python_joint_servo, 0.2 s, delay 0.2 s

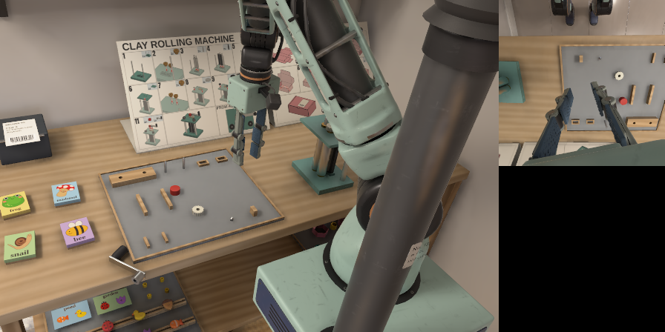R joints -49 34 -61 118 39 51 130, 444 -4 149, 0 0 -100, -25 97 0, 40. Torso joints 417. Base. Camera -280 430 698, 70 -43 -57, -47 -88 9
arm.servo_j([-0.848, 0.601, -1.065, 2.061, 0.689, 0.892, 2.277])
arm.gripper.move(0.040)
torso.move(0.417)
base.move(0.000, 0.000, 0.000)

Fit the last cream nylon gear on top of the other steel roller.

arm.servo_j([-0.933, 0.679, -0.925, 2.069, 0.784, 0.791, 2.302])
